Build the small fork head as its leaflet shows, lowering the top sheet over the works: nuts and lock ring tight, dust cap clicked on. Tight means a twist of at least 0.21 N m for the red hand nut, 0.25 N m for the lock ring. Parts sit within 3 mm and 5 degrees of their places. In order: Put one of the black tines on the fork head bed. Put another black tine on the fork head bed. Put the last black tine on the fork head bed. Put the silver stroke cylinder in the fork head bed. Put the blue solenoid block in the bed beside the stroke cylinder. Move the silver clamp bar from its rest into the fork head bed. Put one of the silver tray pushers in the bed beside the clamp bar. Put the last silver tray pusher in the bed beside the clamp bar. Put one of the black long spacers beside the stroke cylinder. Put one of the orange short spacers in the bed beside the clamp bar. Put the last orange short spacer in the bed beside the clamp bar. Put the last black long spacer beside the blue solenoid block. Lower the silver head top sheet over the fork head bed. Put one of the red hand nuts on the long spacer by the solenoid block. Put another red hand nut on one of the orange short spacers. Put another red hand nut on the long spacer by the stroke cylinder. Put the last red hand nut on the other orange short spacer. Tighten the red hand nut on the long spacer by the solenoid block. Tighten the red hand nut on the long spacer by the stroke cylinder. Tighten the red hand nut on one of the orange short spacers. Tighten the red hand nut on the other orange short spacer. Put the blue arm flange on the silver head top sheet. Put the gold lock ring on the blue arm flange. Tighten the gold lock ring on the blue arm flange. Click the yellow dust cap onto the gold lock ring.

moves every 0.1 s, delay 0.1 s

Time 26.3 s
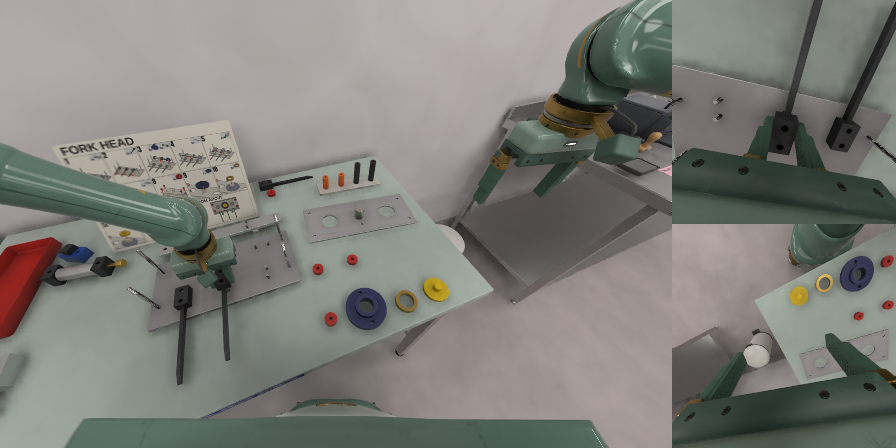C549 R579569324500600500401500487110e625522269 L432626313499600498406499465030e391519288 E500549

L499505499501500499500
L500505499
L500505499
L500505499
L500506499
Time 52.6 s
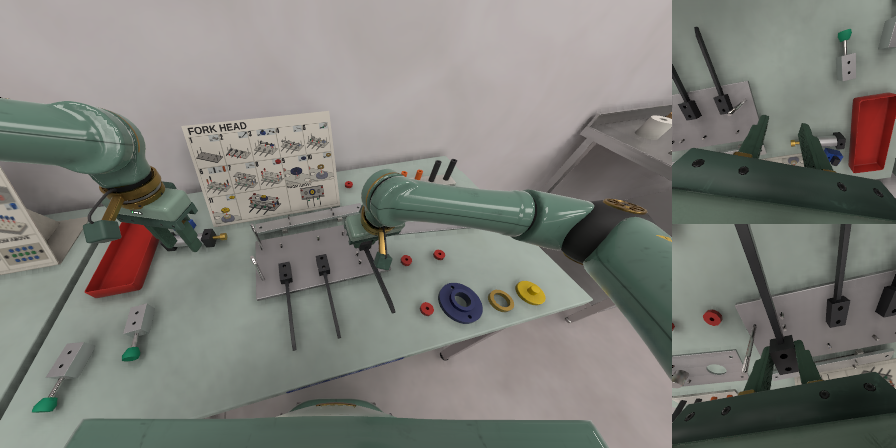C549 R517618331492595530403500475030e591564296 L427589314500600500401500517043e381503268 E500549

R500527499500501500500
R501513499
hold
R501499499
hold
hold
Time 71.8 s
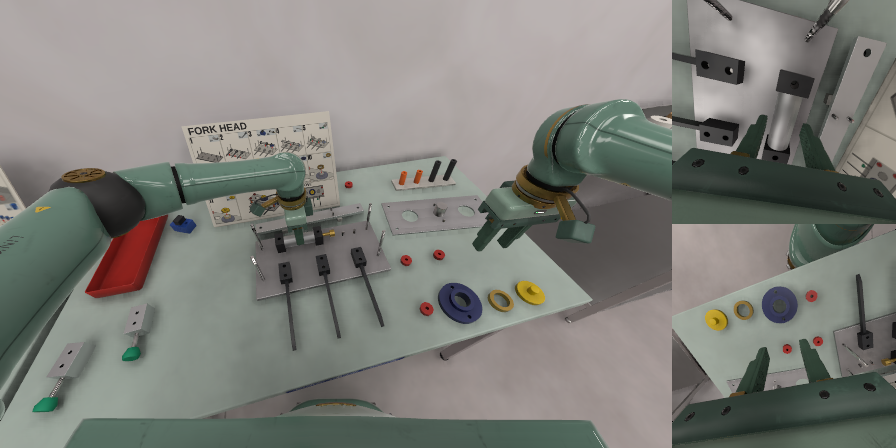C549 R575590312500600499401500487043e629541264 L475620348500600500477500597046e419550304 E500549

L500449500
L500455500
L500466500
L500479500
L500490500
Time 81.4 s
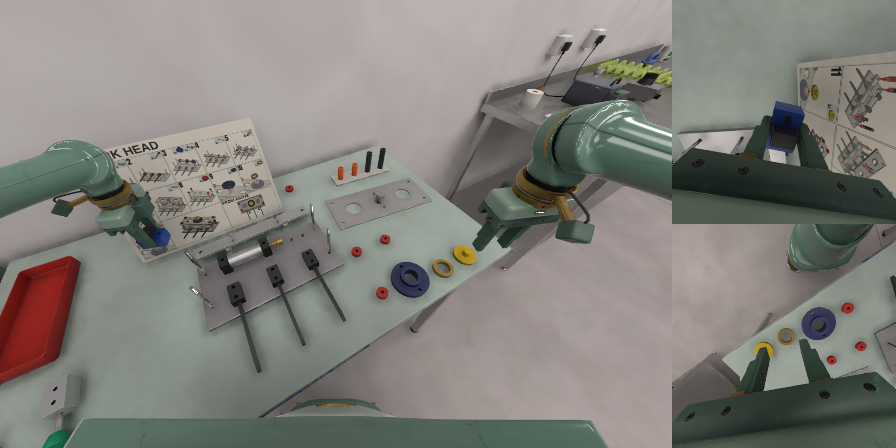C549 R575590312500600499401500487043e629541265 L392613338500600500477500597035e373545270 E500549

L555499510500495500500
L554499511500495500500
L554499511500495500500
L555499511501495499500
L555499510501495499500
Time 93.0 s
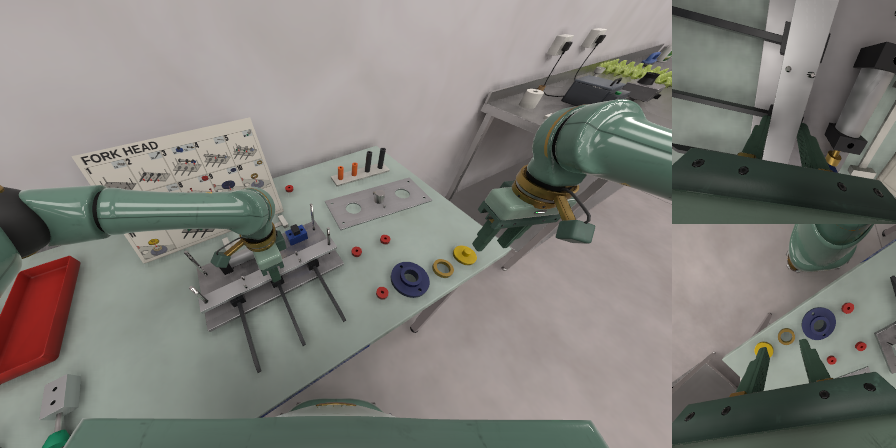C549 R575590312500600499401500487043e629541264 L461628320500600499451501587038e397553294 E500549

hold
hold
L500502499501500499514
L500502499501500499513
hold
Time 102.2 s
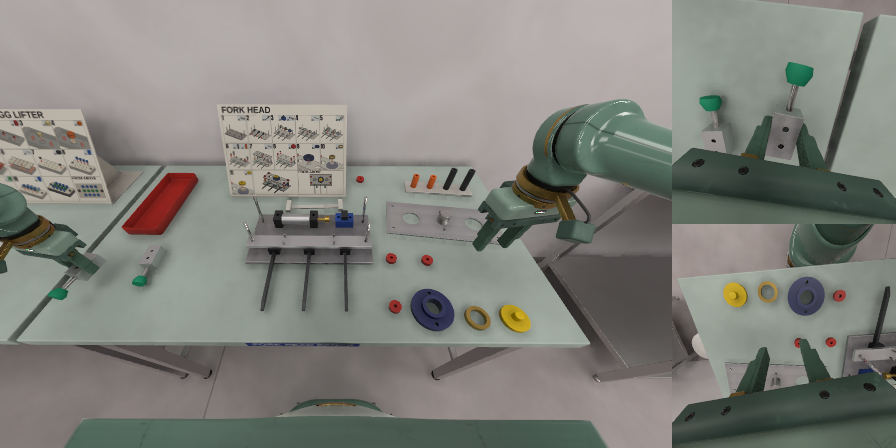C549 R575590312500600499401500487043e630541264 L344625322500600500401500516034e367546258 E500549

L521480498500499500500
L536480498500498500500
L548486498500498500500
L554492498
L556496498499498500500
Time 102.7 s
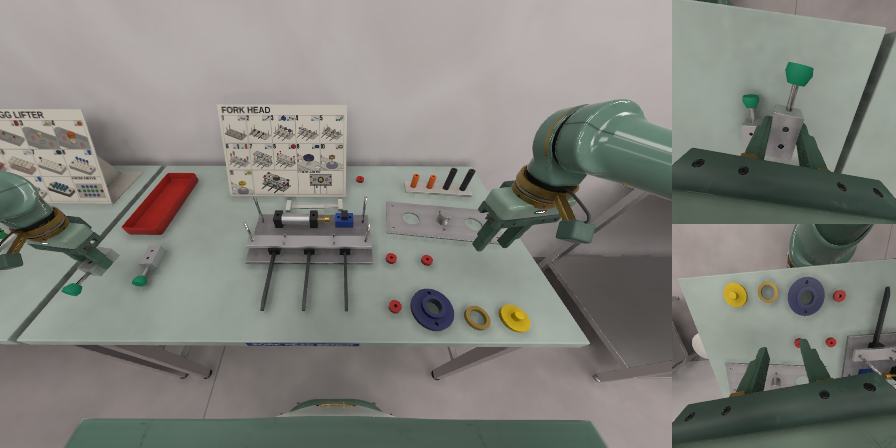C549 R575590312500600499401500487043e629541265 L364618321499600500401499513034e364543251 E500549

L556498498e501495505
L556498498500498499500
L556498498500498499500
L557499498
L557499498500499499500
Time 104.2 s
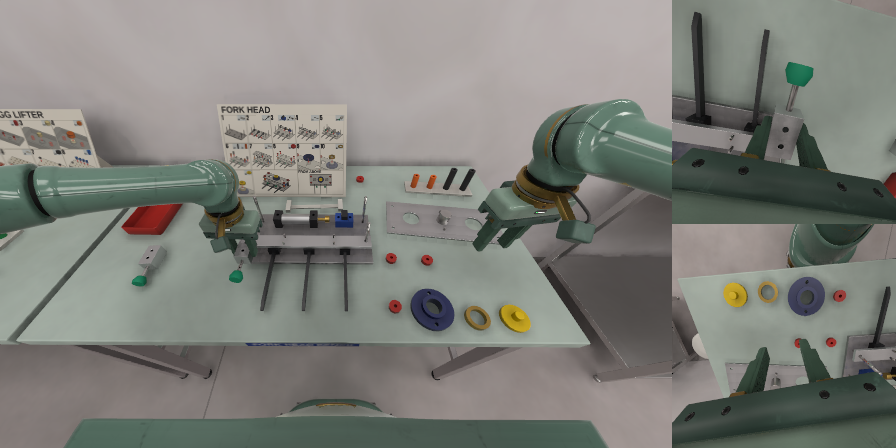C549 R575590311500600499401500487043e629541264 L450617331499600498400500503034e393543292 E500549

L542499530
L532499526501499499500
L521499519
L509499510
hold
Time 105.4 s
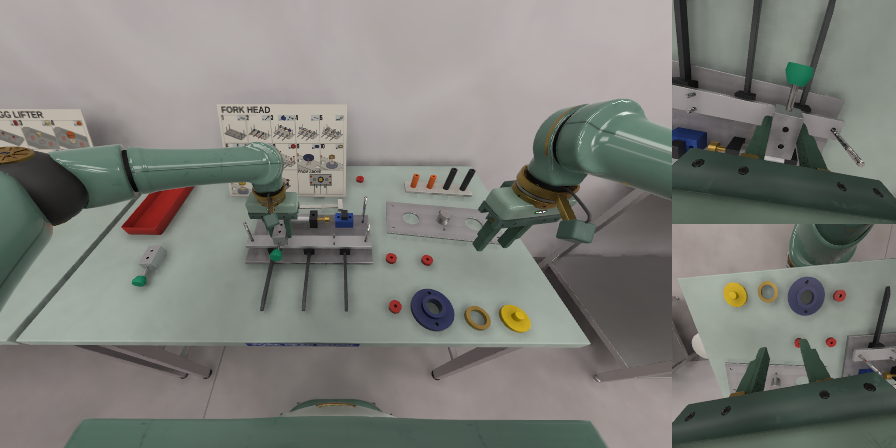C549 R575590311500600499401500487043e629541264 L465617343500600498400500501034e409544301 E500549

hold
hold
L500502500
L500505500501500500500
L501506500
L500507500
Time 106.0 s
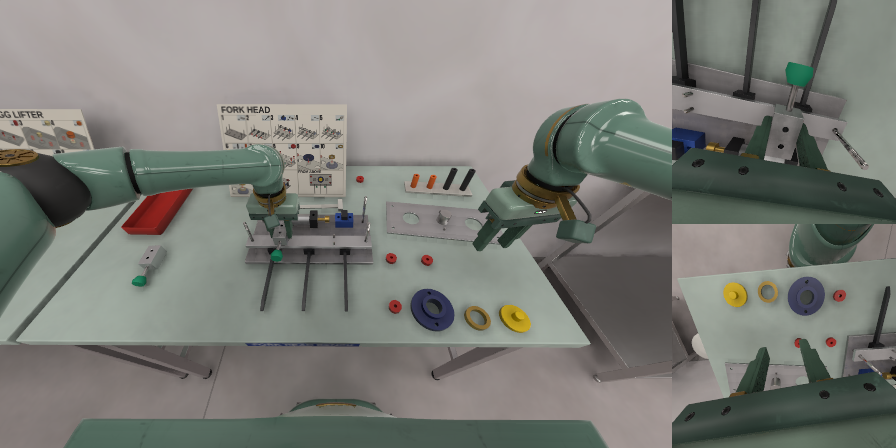C549 R575590311500600499401500487043e629541264 L465619343500600499400500501034e409545301 E500549

L500507500
L500507500
L500508499
L500508499
hold
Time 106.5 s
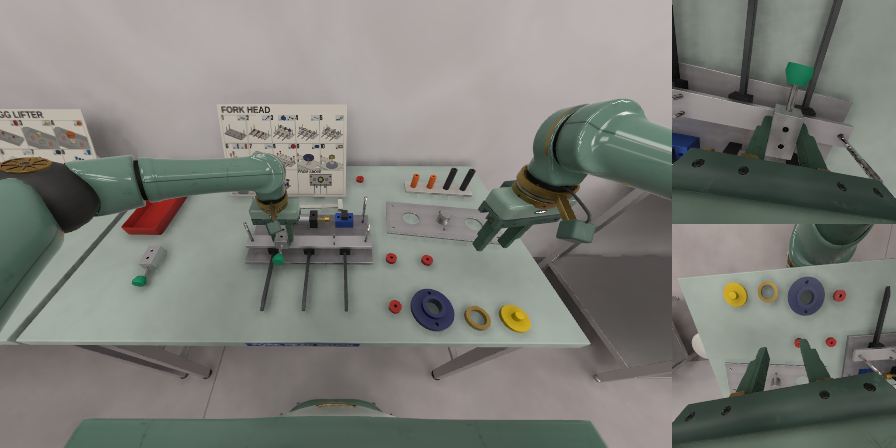C549 R575590311500600499401500487043e629541264 L465623343500600499400500501034e409548301 E500549

L500502500
hold
L500502500501500500500
hold
hold
L500502500500500500514
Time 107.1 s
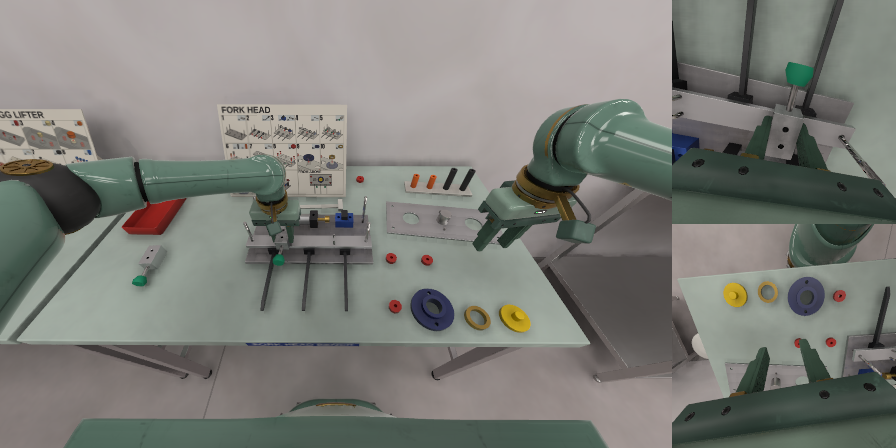C549 R575590312500600500401500487043e629541265 L465624343500600500400500501034e409548302 E500549

L500502500500500500513
hold
hold
L499497499
L499485499
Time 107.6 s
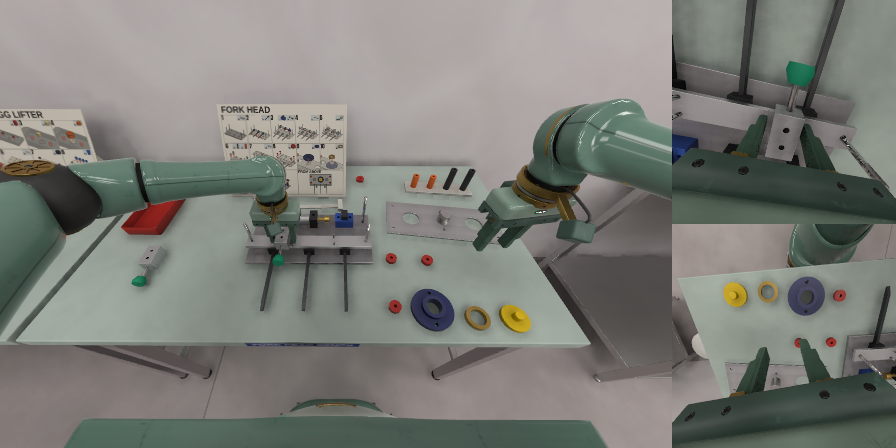C549 R575590311500600499401500487043e629541264 L465624343500600500400500501047e409548301 E500549

L498471499
L490460496500499500500
L479458491
L465468485
L455482481500499500506
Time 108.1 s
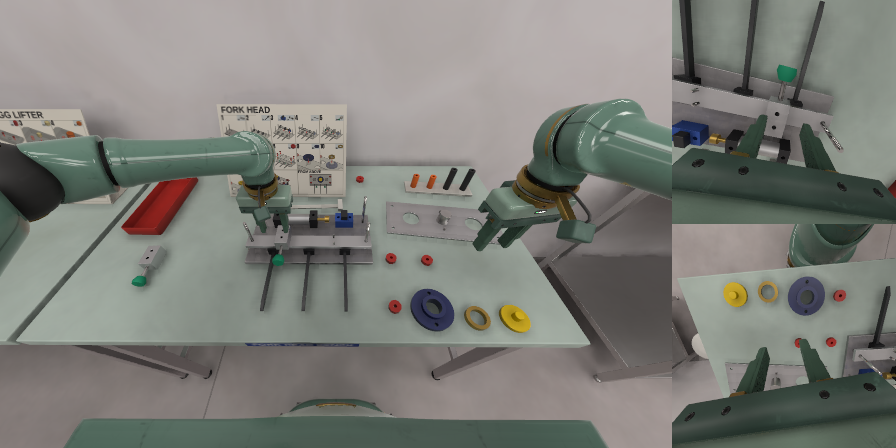C549 R575590311500600499401499487043e629541264 L460609341501600500400501501047e403539299 E500549

L449492480
L446497482499499501500
L445500485
L444501489499499501500
L443501494499499500500
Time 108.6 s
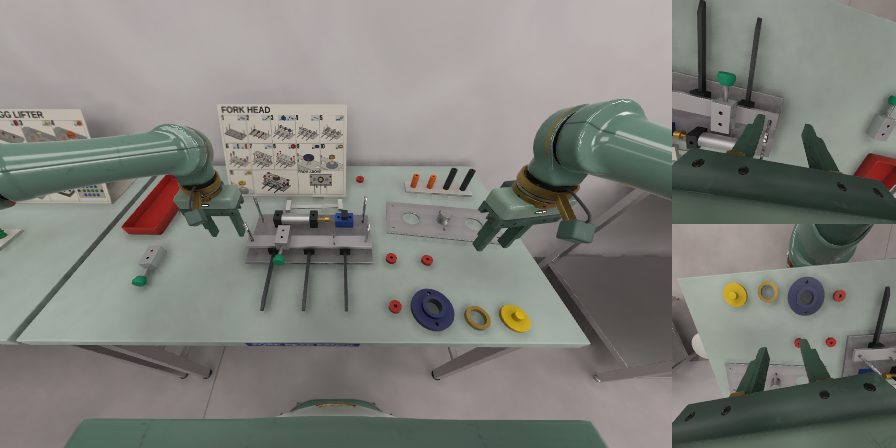C549 R575590311500600499401499487043e629541264 L431604332500600501400500499053e379537280 E500549

L443500497499499500500
L444500499
L444500501500499501500
L445501503
L445503503500499501500
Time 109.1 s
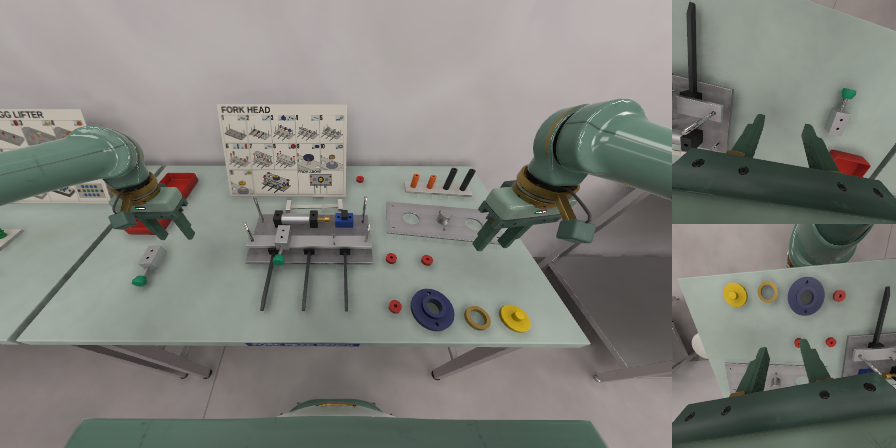C549 R575590311500600500401499487043e629541264 L401604332500600500400500498053e370539266 E500549

L446509503
L449516503500499501500
L457527503e500506499
L467535502500499501500
L481534502
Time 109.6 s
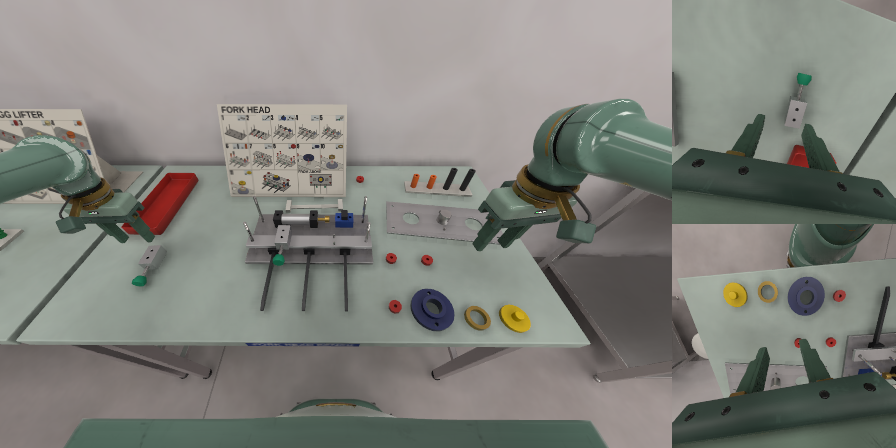C549 R575589311500600500401500487043e630541265 L377612334500600500400500496053e369541264 E500549

L492527500
L498515500
hold
hold
hold
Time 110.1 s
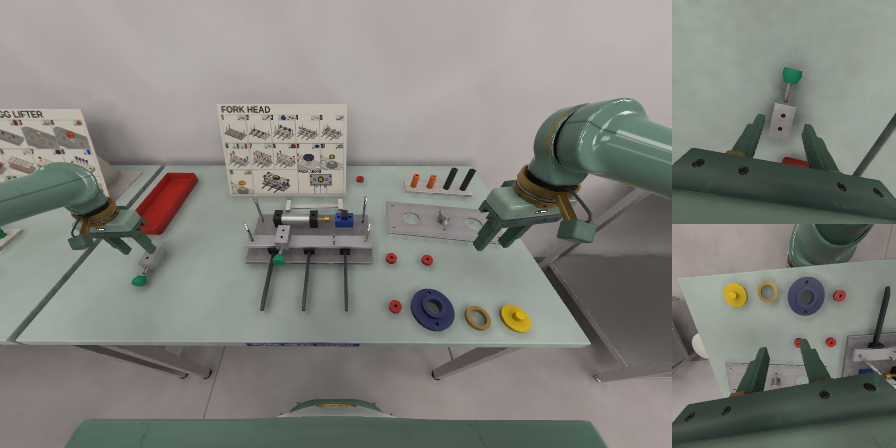C549 R575589311500600500401500487043e629540264 L372623335499600500400499496053e370545266 E500549

L501509502501499500500
L502519503
L501524502500499499500
L500523501
L500518500
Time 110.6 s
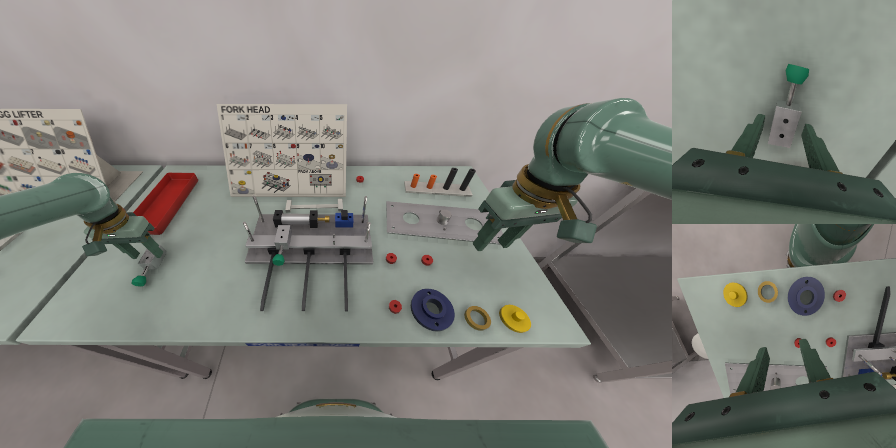C549 R575589311500600499401500487043e629540264 L372632336500600500400500494053e372549269 E500549

L501512500
L500506500
hold
hold
L500499499500500500460
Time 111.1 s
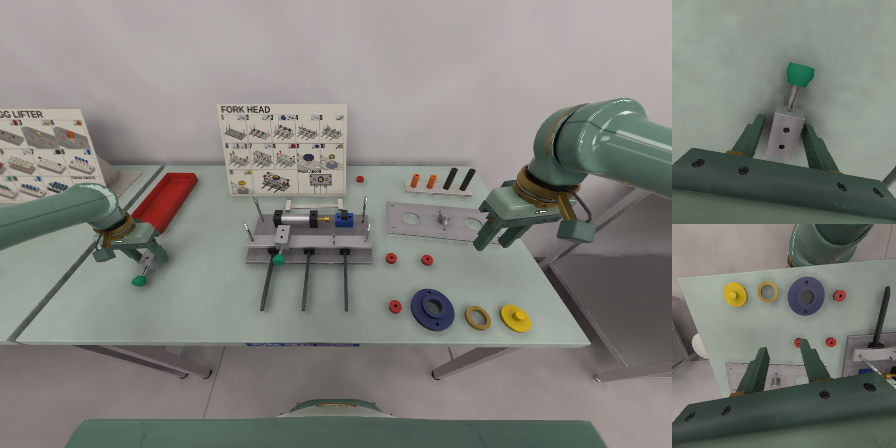C549 R575589311500600500401500487043e629540264 L372635336500600500400500494053e373551270 E500549

L500499499500500500460
L500499500500500500462
hold
L500497500
L501488499
L501477500
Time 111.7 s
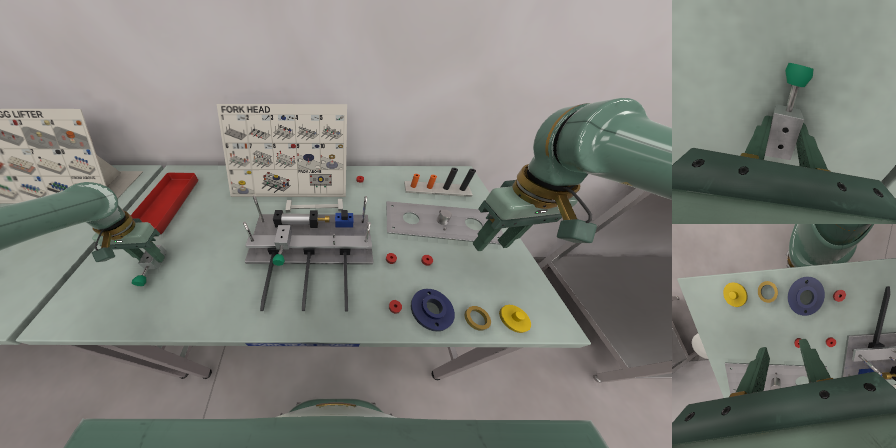C549 R575589311500600499401500487043e630540264 L372634336500600500400500494034e373550269 E500549

L500472500
L500474500500500500500
L500484499
hold
L500499500
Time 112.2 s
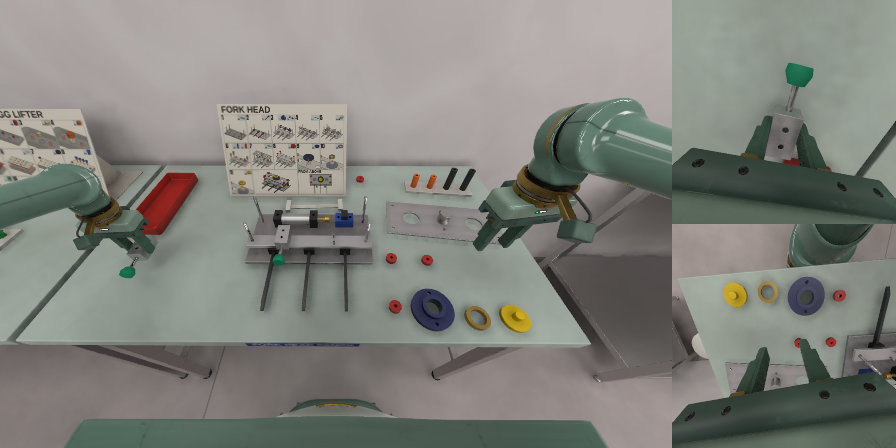C549 R575589311500600499401500487043e629540264 L372624336500600500400500494034e371546267 E500549

hold
L501497500
L506486499
L513475497
L527473494e496487493
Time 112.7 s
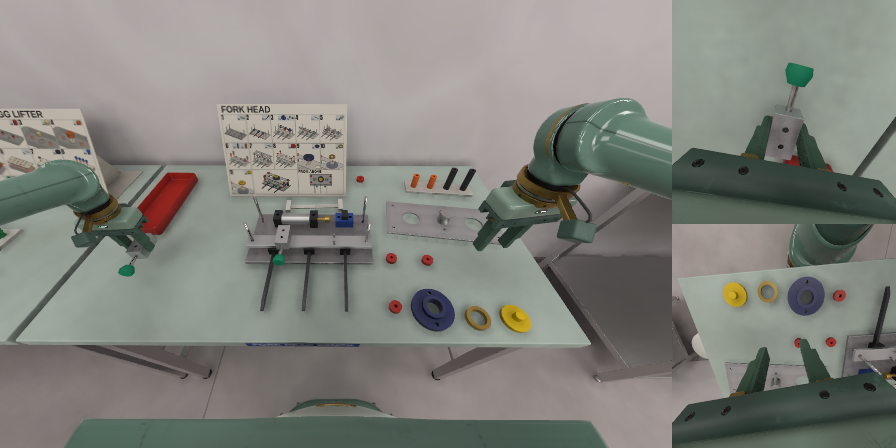C549 R575589311500600499401500487043e630540264 L375619335500600501400500494034e370544265 E500549

L541477492500501500500e498488497
L550484491
L553491490499501500500
L554496489
L555498489499501499500
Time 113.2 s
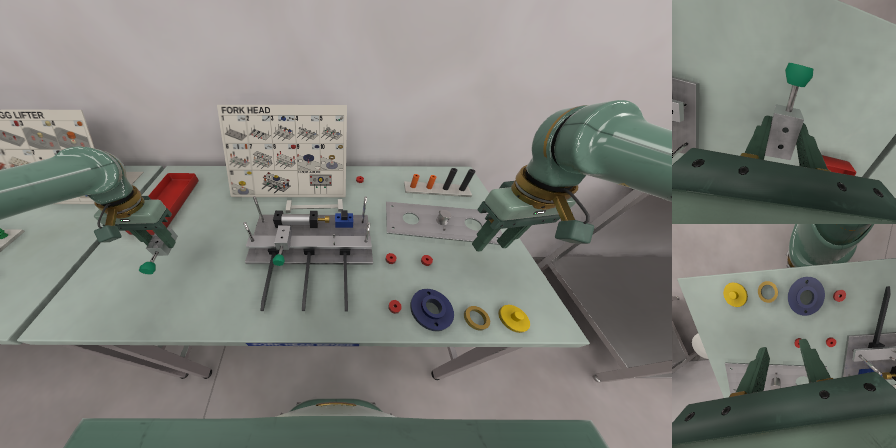C549 R575590312500600499401500487043e629541264 L400612331499600500400499496034e370541266 E500549

L554499489500501499500
L555500490
L555500491500501499500e516496525
L555499493e520497528
L555498496500501500500e523497530
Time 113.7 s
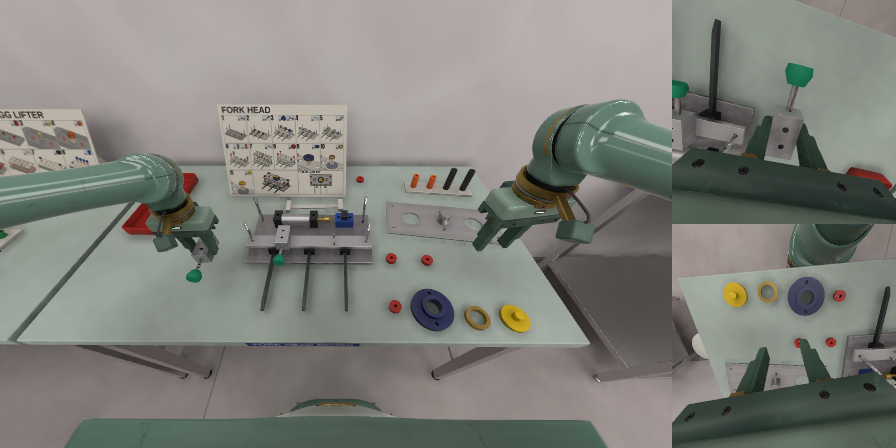C549 R575590311500600499401500487043e629541264 L428612325500600500400500497034e377540277 E500549

L555499498
L554499501499501499500
L554498504
L554499507500501500500
L554499510501501500500
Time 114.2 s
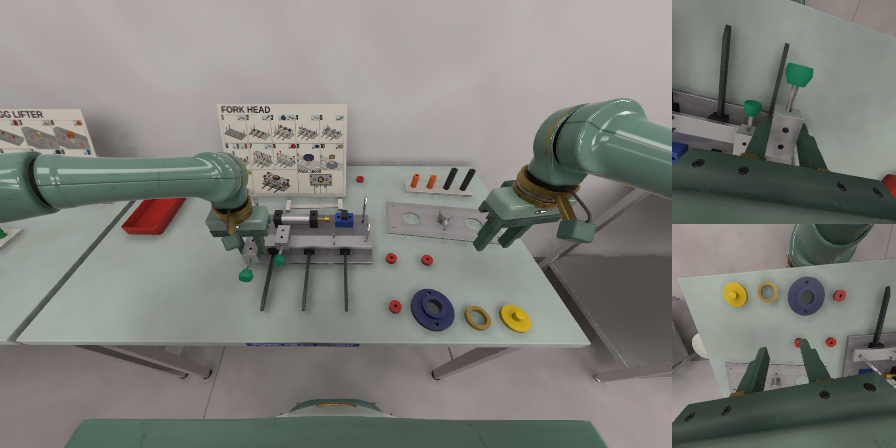C549 R575589311500600499401500487043e629540264 L457612326499600499400499498034e395539294 E500549

L552499515
L551499518500501499500
L550499521500502499500
L549501522
L548503522
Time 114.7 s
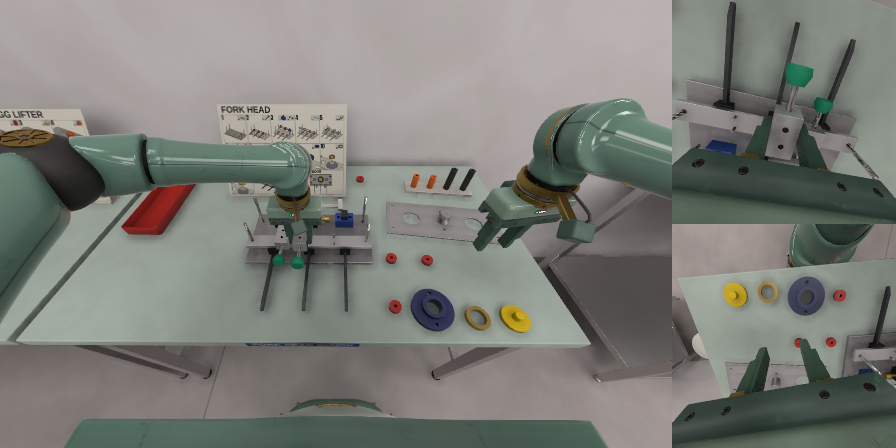C549 R575589311500600499401500487043e629540264 L484612336500600498400500501034e421541306 E500549

L544505520
L533509515501501500500
L521511510
L509507505
L501502502
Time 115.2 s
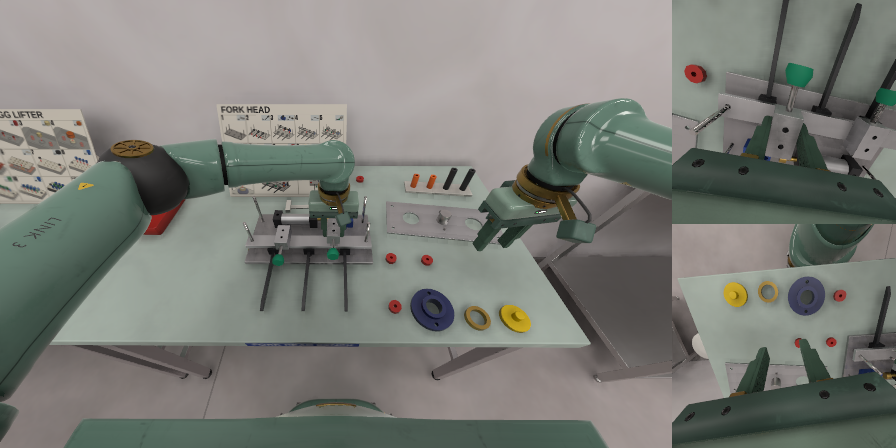C549 R575589311500600499401500487043e629540264 L500617342499600499400499501034e438545307 E500549

hold
L499499500
hold
L499501499500500499500
L498503499
L498505499501500499500
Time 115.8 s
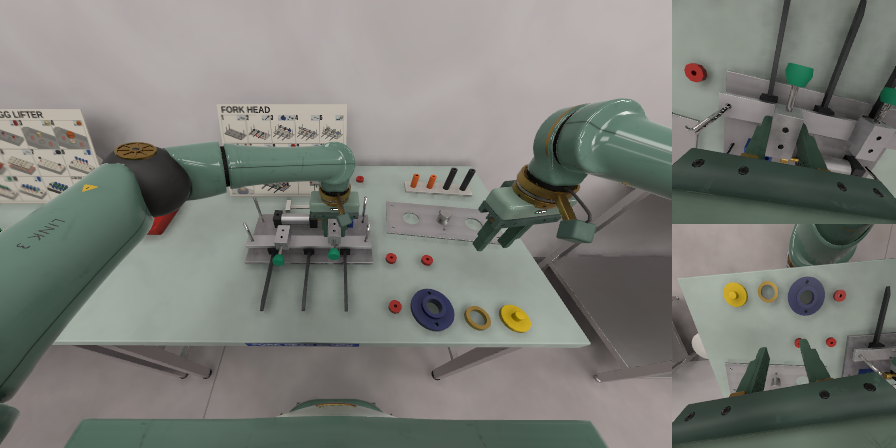C549 R575589311500600499401500487043e629541264 L500618343500600499400500501034e438547307 E500549

L499505499
L499505499
L500505500
L500506500
L500506499
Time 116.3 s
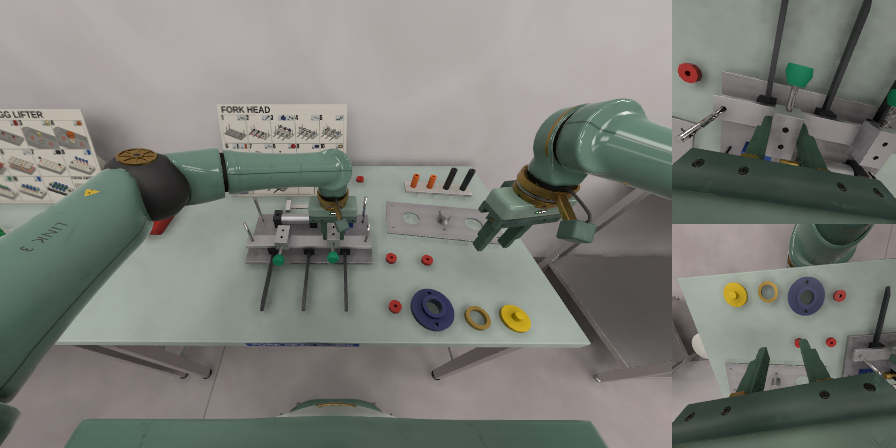C549 R575589311500600499401500487043e629541264 L500621343501600500400501501034e438549307 E500549

L500506499
L500506500
L500504500
hold
hold
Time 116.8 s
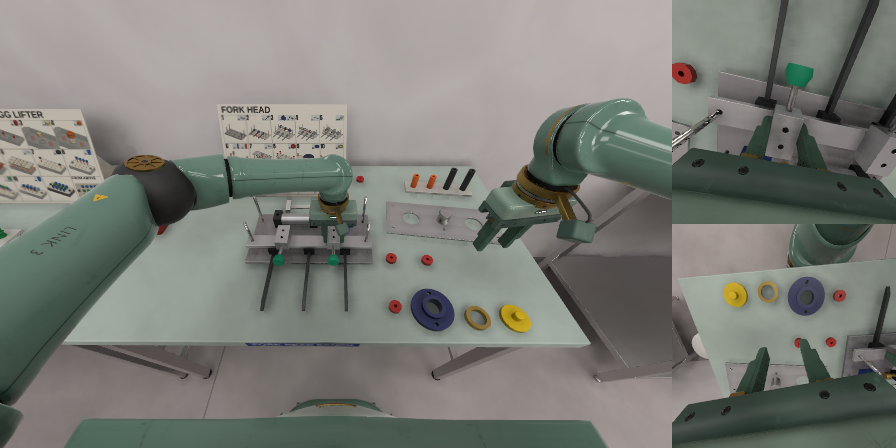C549 R575589311500600500401500487043e629541265 L500623343501600500400501501034e439550307 E500549

L500502499500500499514
L500502499500500499513
hold
hold
L499497500
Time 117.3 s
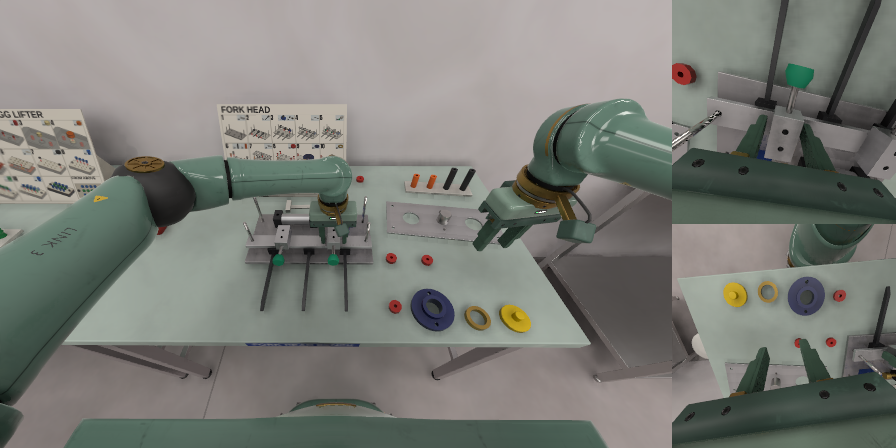C549 R575589311500600499401500487043e629540264 L500624342502600500400502501047e439551307 E500549

L499485500
L499471500
L497459499
L493451497500501500500
L485449494500502500500
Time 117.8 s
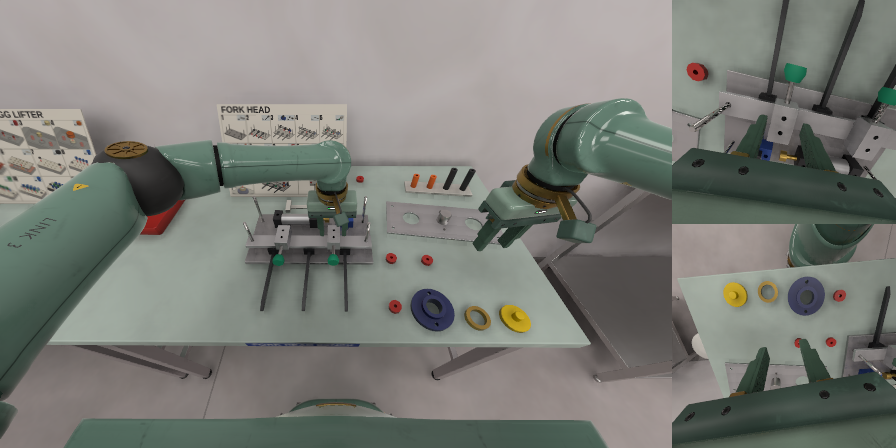C549 R575589311500600499401500487043e629541264 L499611342502600500400502502047e434541308 E500549

L477454490500503501500
L467463486499503501500
L459472483499503500500
L453482481499502500500
L451491479499502501500
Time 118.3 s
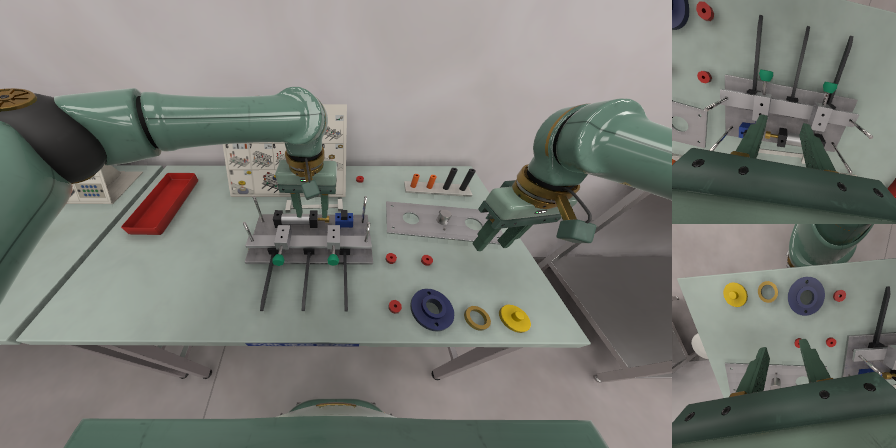C549 R575590311499600499401499487043e629541264 L485592337501600501400501506047e419530305 E500549

L449496478499503501500
L450499479
L449500479499502501500
L449500478499503501500
L449500478499503501500
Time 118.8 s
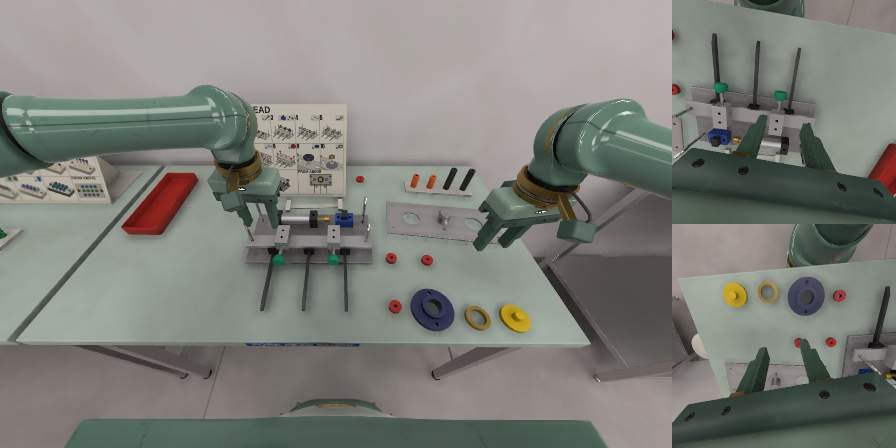C549 R575589311499600499401499487043e629541264 L456589325501600501401501511047e390529289 E500549

L449501479499502501500
L450501480499502501500
L453501480499503500500
L463500483
L474500488499501501500
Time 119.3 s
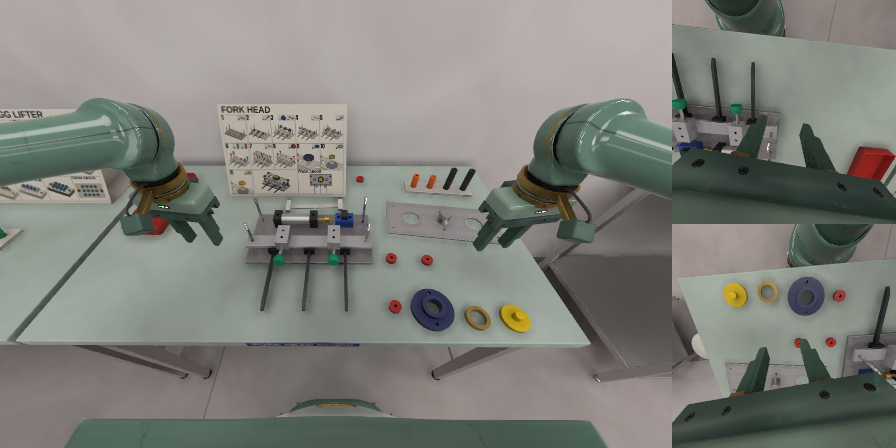C549 R575589311500600499401499487043e630541264 L431590315501600501401501516047e372532269 E500549

L486500494
hold
hold
hold
B500499502
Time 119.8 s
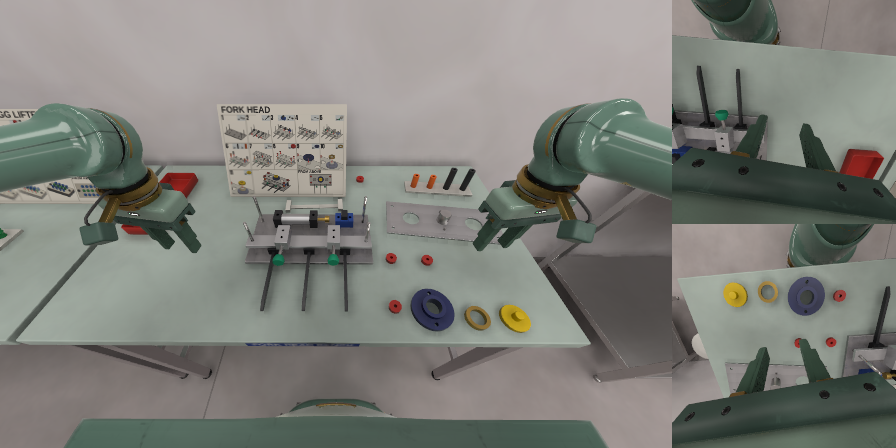C549 R575589311500600499401500487043e629541264 L426590313500600500401500516047e370533266 E500549

B501497508
B503492520
B506486535
B508481548
B510477559
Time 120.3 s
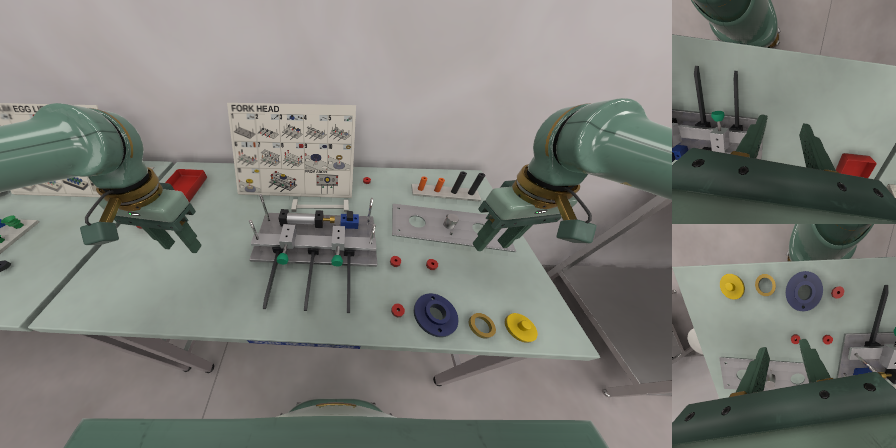C549 R575589312500600500401500487043e630541265 L426590313500600500401500516047e371533267 E500549

B511474567
B512472573
B513471575
L500500500 B513472574
B512473570
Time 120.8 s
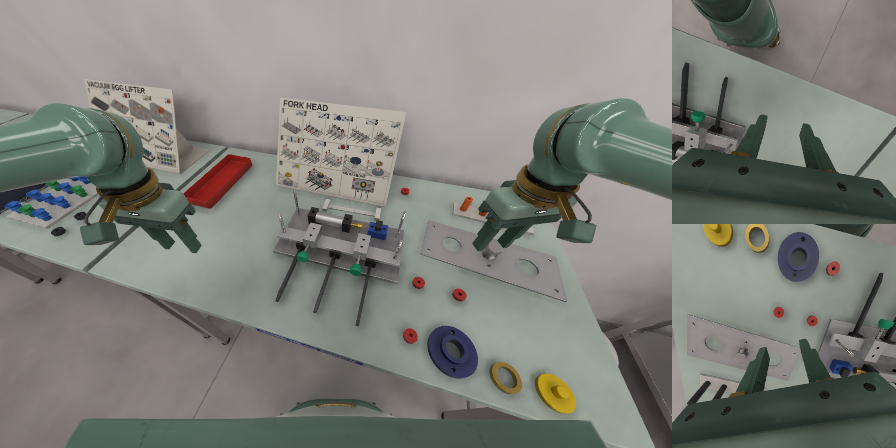C549 R575589311500600499401500487043e629541269 L426590313500600500401500516047e370533264 E500549

B510476562
B508480551
B506485539
B504490525
hold
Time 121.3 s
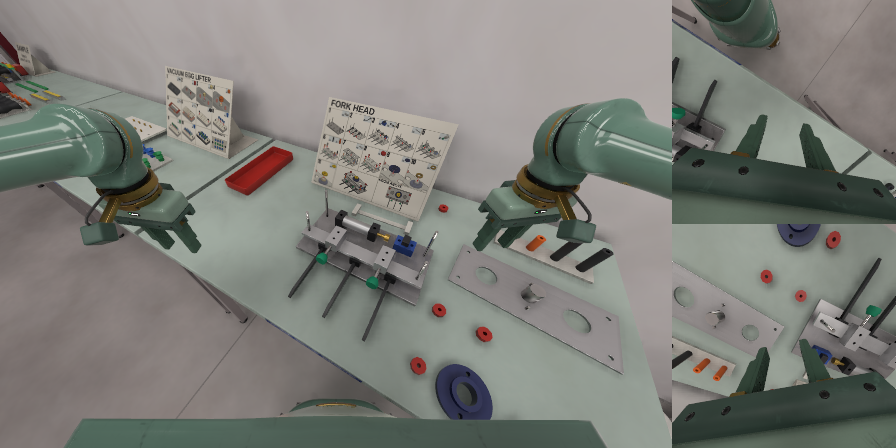C549 R575589311500600499401500487043e629540265 L426590313500600500401500516047e370533266 E500549

hold
hold
hold
hold
R513502502500501500503
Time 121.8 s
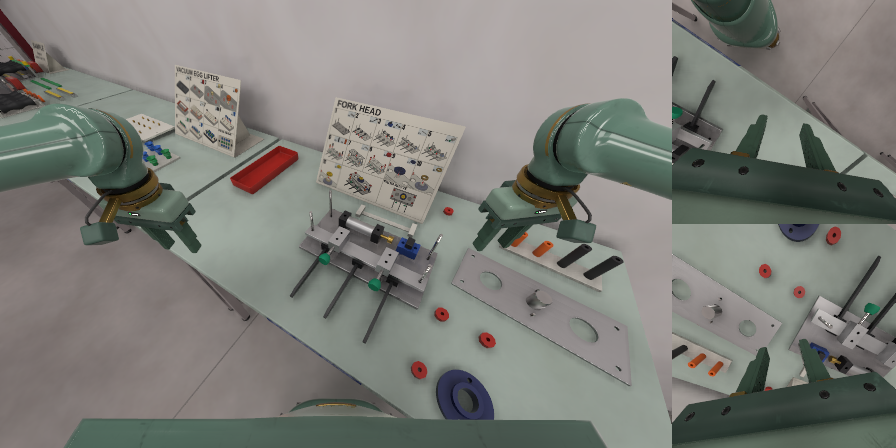C549 R575589311500600500401500487043e629540264 L426590313500600500401500516047e370533266 E500549

R526505505
R538507507500502500496
R545509509500503500500
R549509510500503500500
R550510510500503500500
